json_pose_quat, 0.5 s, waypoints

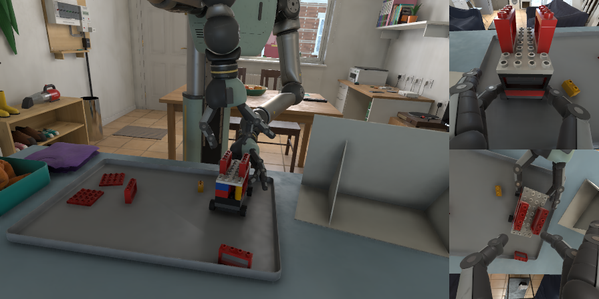R 495 -293 190, 5 11 -99, 41 90 12, 56, tips 0 -37 145, 23 103 129, 0 36 147, -23 100 132. L 452 -222 48, 62 -65 -43, -74 -67 -7, 58, tips 0 40 145, 23 -77 145, 0 -36 147, -23 -78 145. Base. Camera 984 -638 410, -76 52 -38, 54 84 6
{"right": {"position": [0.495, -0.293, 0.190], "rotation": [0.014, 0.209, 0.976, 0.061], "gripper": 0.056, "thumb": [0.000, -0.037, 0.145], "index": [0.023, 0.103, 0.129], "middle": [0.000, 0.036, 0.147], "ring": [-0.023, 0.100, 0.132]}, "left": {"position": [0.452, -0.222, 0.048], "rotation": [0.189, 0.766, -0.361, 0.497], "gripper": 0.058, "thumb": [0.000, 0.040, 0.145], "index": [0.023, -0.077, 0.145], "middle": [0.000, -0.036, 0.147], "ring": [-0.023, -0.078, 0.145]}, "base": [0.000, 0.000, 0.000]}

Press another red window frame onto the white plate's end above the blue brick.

{"right": {"position": [0.523, -0.306, 0.201], "rotation": [0.002, 0.026, 0.998, 0.055], "gripper": 0.074, "thumb": [0.000, -0.046, 0.145], "index": [0.023, 0.102, 0.129], "middle": [0.000, 0.045, 0.147], "ring": [-0.023, 0.103, 0.129]}, "left": {"position": [0.452, -0.222, 0.047], "rotation": [0.187, 0.766, -0.363, 0.496], "gripper": 0.043, "thumb": [0.000, 0.021, 0.141], "index": [0.023, -0.078, 0.145], "middle": [0.000, -0.007, 0.139]}}
